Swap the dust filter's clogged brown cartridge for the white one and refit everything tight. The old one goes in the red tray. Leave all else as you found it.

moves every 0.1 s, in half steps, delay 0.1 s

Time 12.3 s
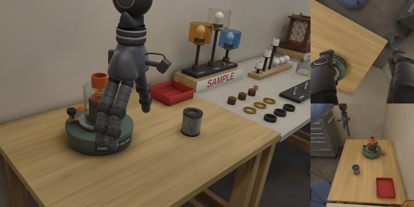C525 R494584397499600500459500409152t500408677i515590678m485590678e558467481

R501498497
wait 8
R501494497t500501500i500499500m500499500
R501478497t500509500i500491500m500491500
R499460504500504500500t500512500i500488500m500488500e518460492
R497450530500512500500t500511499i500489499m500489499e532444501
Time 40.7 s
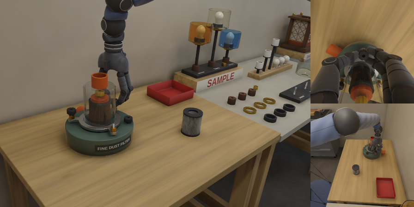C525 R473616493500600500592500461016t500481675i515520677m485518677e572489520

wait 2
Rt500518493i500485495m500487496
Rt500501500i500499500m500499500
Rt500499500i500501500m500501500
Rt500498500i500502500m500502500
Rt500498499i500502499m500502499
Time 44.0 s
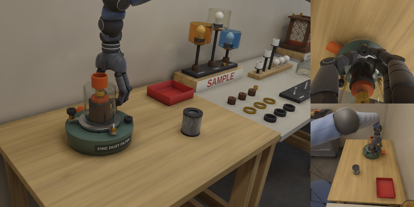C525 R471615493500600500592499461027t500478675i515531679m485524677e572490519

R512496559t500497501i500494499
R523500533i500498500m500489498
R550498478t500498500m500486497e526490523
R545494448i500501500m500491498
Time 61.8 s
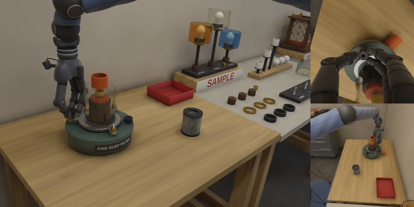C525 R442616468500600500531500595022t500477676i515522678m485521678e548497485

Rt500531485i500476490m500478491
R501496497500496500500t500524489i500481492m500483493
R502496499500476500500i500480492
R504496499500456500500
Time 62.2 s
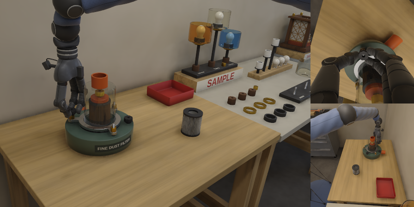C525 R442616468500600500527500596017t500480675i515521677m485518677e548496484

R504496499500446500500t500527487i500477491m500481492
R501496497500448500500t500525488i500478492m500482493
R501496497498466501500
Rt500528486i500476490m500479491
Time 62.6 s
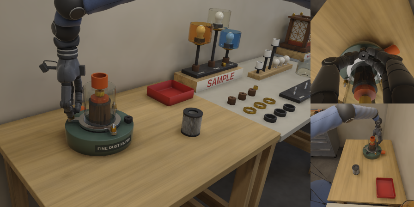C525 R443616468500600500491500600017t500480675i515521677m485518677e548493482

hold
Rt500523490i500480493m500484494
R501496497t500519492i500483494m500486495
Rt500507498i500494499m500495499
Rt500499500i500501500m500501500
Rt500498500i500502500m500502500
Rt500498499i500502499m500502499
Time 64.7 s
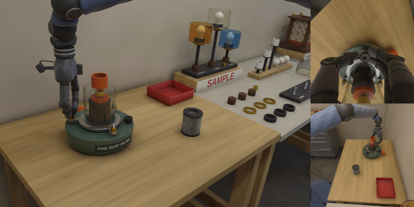C525 R438615466501600500489500599028t500477675i515524678m485532679e545495475

R479500519i500499500m500488497
R508498560m500487497
R534494548t500499500i500501500
R544496499t500498501m500501501
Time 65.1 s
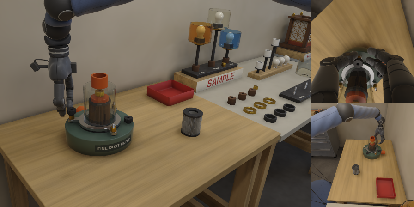C525 R437615472500600500488500599025t500474676i515523678m485520676e546495478

R550498486m500504501
R549496502
R539498517t500505499
R525500519t500506498
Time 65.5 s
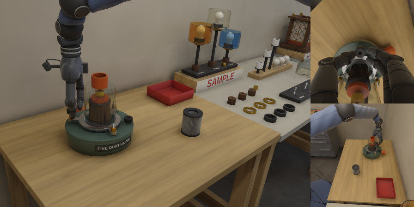C525 R446615472500600500488500599031t500471677i515524678m485523677e551490487

R505500484t500507498
R486498443
R464498446t500504499
R450498476t500499500
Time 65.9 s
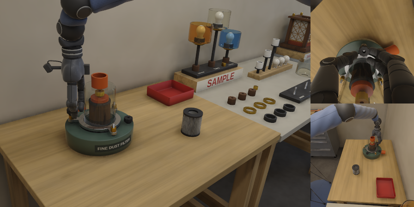C525 R443615466500600500489500599027t500477675i515530679m485524677e549491482

R446500481t500498501i500493499
R452500480t500497501i500497500
R479500519i500499500m500490498
R509498562m500489498
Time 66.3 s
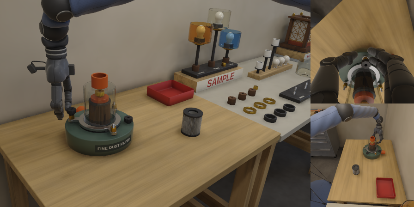C525 R435616466501600500488500599028t500475676i515524678m485527678e543497472

R532494547i500501500m500494499
R544496499t500499500m500500501
R550498484m500502501
R548496500t500504499e520494544
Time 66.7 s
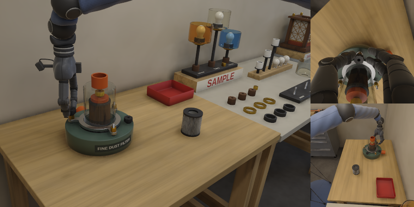C525 R442615470500600500489500599031t500470677i515525678m485523678e548492483

R539498517
R525502519t500505499m500501500
R505500482t500506499
R486498442
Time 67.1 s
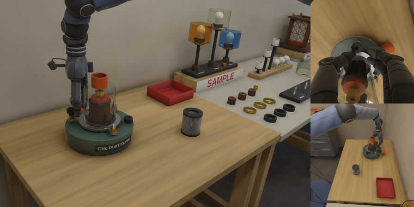C525 R447615472500600500488500599028t500474677i515525678m485524678e551491489

R462498447
R449498476t500499500
R448500481i500493499
R454500481t500498501i500497500
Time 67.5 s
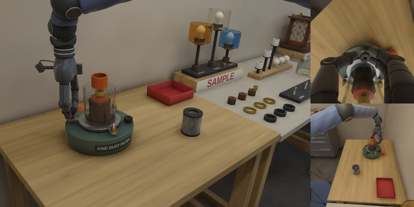C525 R438615466501600500489500599031t500475676i515526678m485533680e545495476

R479500519t500498500i500499500m500490498
R509498562t500499500m500489497
R532494549m500495499
R542496501m500501500
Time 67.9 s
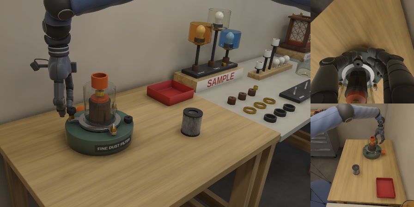C525 R437615472500600500488500599029t500472677i515524678m485523677e546496478

R550498484
R550496499t500504499
R539496517t500505499
R524500518t500506499
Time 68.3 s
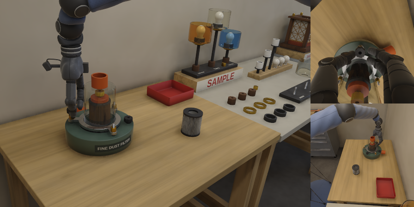C525 R446615472500600500488500599031t500471677i515524678m485525678e551490488

R505502482
R485500444t500505499
R463498449
R450496474t500499500
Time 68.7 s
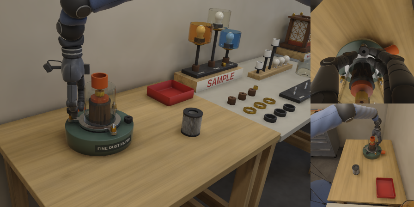C525 R443615466500600500489500599029t500476676i515530679m485525678e549492483

R448498481t500498500i500494498
R452498482m500494499
R479498521t500498500i500499500m500490498
R509496562501500502500t500499500m500489498
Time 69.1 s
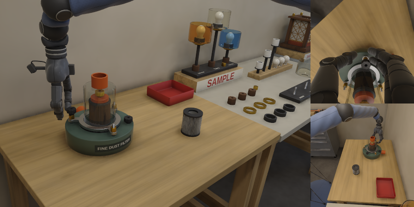C525 R434615466501600500488500599029t500474676i515524678m485528678e543497472

R532494549m500495499
R542496501m500499500
R550498484m500502501
R550498499t500504499m500502500
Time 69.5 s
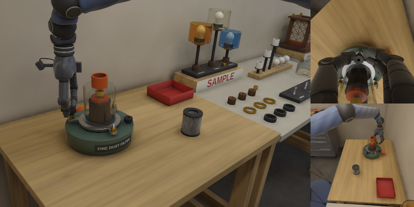C525 R442615470499600500489500599032t500470677i515525678m485523678e549492483

R538498515t500505499
R524500518t500506499m500501500
R505500482t500506499
R485498444
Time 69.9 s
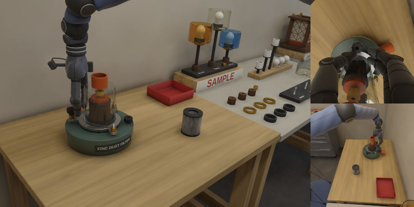C525 R447615472499600500488500599028t500474676i515525678m485525678e552490488

R463498449
R450498476t500499500i500498499
R448500481t500498500i500494498
R452498482m500494498
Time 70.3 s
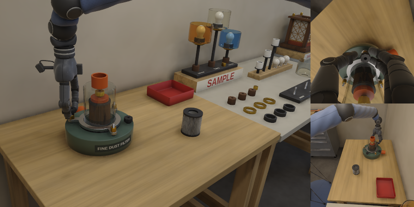C525 R438615466500600500489500599032t500475676i515526678m485533680e545495476

R479498521i500499500m500490498
R509496562t500499500m500489497
R532494547m500495499
R542496501m500499500
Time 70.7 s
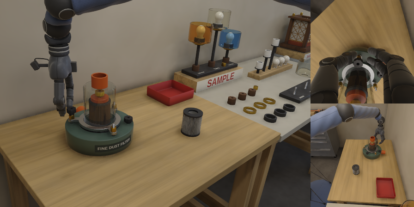C525 R437615472500600500488500599029t500472677i515525678m485523677e546495478

R550498484m500502501e519492540
R549498495t500504500
R530498503
Rt500505499
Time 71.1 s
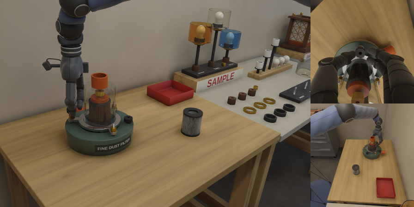C525 R445614471499600500489500599030t500472677i515525678m485524678e551491487

Rt500504499
Rt500505499
R502498499
R510498512t500504499
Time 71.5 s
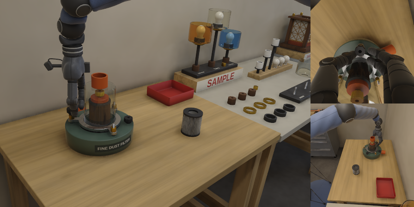C525 R445615471500600500488500599029t500473677i515525678m485524678e551491487

R516498516
R505498488t500505498
R485498452
R465498454
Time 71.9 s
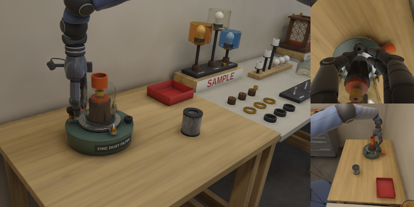C525 R446615469500600500488500599026t500477676i515526678m485525678e550491486

R451498478t500499500
R450498482t500497501
R456498480
R482498510m500492498
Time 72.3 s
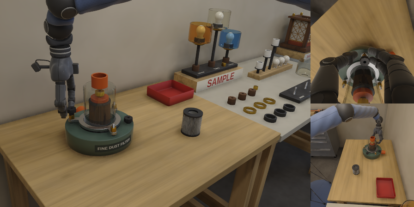C525 R435615465500600500489500599031t500475676i515525678m485531679e544497474

R510496545m500491498
R533494538t500499500
R544496505m500499500
R544498494m500501500
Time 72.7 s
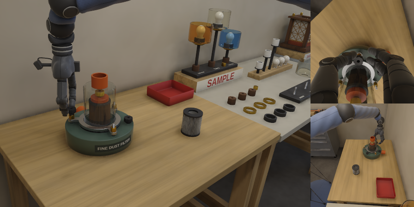C525 R440615470500600500488500599030t500471677i515525678m485523678e547494481

R543498503
R534498516t500503500
R524498518t500504499m500501500
R504498486
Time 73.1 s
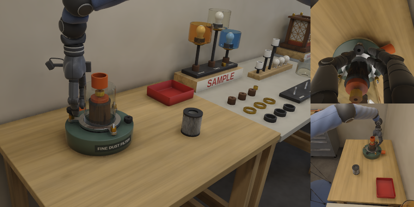C525 R447615473500600500489500599030t500472677i515525678m485524678e552490489

R484498450t500504499
R464498453
R451498478t500500501
R450498482t500498500
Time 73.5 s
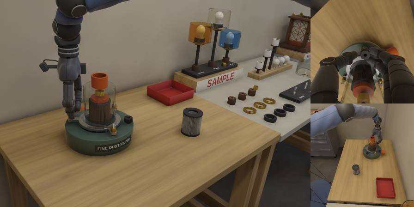C525 R441615467500600500489500599030t500475676i515526678m485529679e547494480

R457498482t500498500
R483498512t500499500m500492499
R510498545m500491498
R530494537m500494499
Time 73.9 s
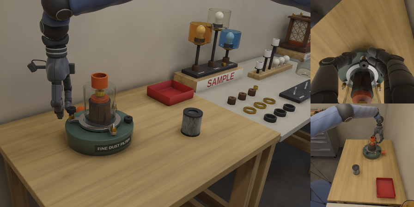C525 R436615469500600500488500599029t500474676i515525678m485525678e545496476

R544496505m500499500
R544498494m500501500
R541498504
R534498516t500503499
